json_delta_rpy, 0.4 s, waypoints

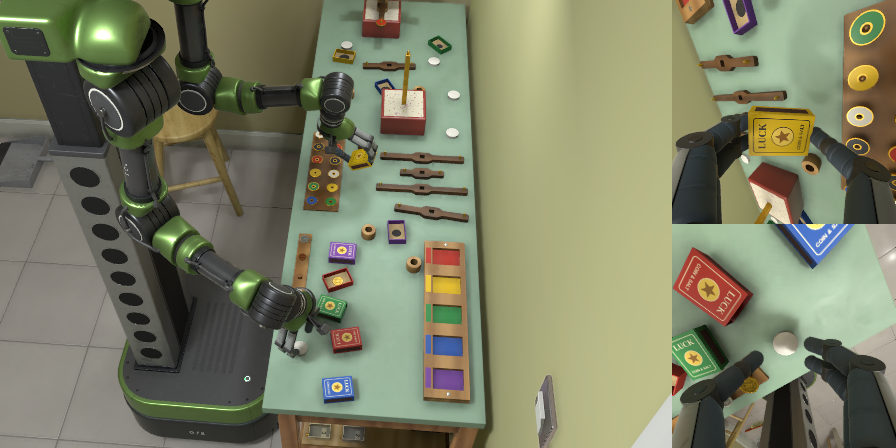R 349 -309 811, 1 1 -100, -49 -87 -1, 44, tips 0 -31 145, 12 30 147, -12 30 147. L 442 209 858, 51 2 -86, -83 25 -49, 52, tips 0 35 145, 12 -34 146, -12 -34 146. Base. Camera 508 -1160 2259, -6 63 -77, 100 9 0

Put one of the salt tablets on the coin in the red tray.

{"right": {"position": {"x": -1.3, "y": -1.4, "z": -1.5}, "rotation": {"roll": -0.5, "pitch": 0.5, "yaw": 0.5}, "thumb": {"thumb_x": 0.0, "thumb_y": -0.1, "thumb_z": 0.0}, "index": {"index_x": 0.0, "index_y": 0.1, "index_z": -0.1}, "middle": {"middle_x": 0.0, "middle_y": 0.1, "middle_z": -0.1}}, "left": {"position": {"x": 31.3, "y": -117.0, "z": -4.2}, "rotation": {"roll": -21.3, "pitch": 14.5, "yaw": 31.0}, "grip": 0.29, "thumb": {"thumb_x": 0.0, "thumb_y": -10.2, "thumb_z": -1.5}, "index": {"index_x": 0.0, "index_y": 7.5, "index_z": -0.8}, "middle": {"middle_x": 0.0, "middle_y": 7.6, "middle_z": -0.8}}}
